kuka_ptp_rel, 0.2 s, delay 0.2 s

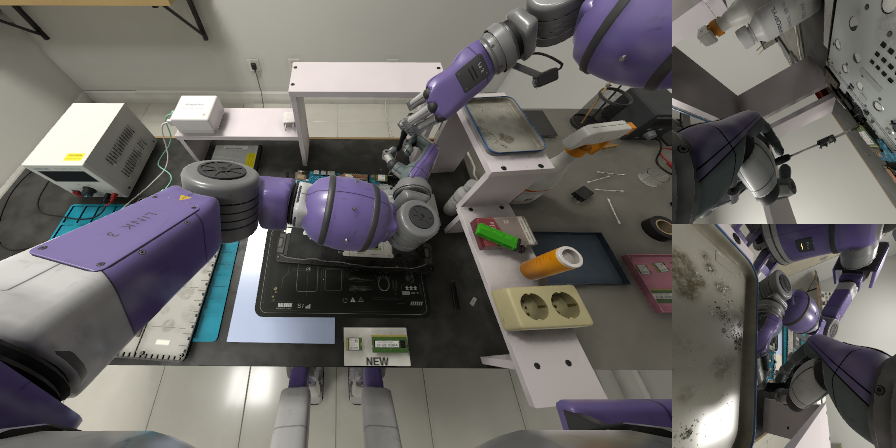R joints 125 51 -104 84 144 -68 -134, 538 -148 204, 39 43 -81, -76 65 -2, 6, tips 15 38 123, 23 59 125, 5 59 124, -10 43 55. L joints 88 -1 -103 88 -31 -85 18, 549 -136 141, 89 43 -11, -44 89 -9, 8, tips 18 -31 106, 18 -64 108, 7 -44 74, -10 -40 66. Torso joints 383. Base. Head 0 63. Camera 164 0 502, 46 0 -89, 0 -100 0

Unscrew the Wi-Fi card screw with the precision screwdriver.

R: PTP_REL {A1 -0.68, A2 -5.52, A3 0.62, A4 -8.49, A5 -1.70, A6 -9.12, A7 -7.64}
R: GRIP(0.0)
L: PTP_REL {A1 -0.01, A2 -0.06, A3 0.00, A4 -0.13, A5 0.02, A6 0.07, A7 0.02}
L: GRIP(7.8)
